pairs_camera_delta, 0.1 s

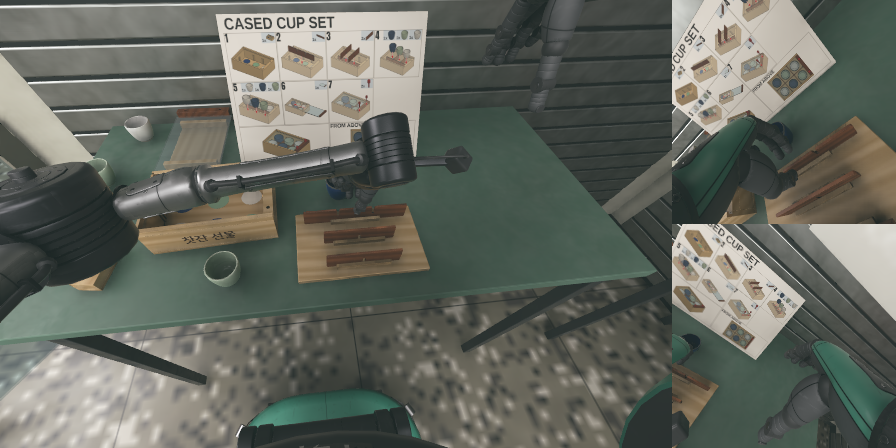R 225 -188 349, -2 59 81, -10 -80 59, 96, tips 15 -12 123, 21 106 124, 4 106 125, -13 107 122, -28 104 102. L 37 -44 509, -11 59 80, 12 80 -58, 22, tips 15 -28 124, 24 -66 125, 6 -65 125, -10 -40 66, -21 -39 60. Base. Camera 1259, 2 -59 -81

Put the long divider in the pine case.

R: position x=+0 y=+0 z=+0 | L: position x=+4 y=+1 z=+7 grip=-9 thumb thumb_x=+0 thumb_y=-5 thumb_z=+0 index index_x=+0 index_y=+4 index_z=+0 middle middle_x=+0 middle_y=+5 middle_z=+0 ring ring_x=+0 ring_y=+0 ring_z=+0 little little_x=+0 little_y=+0 little_z=+0 | base forward=+0 left=+0 turn_left=+0.0
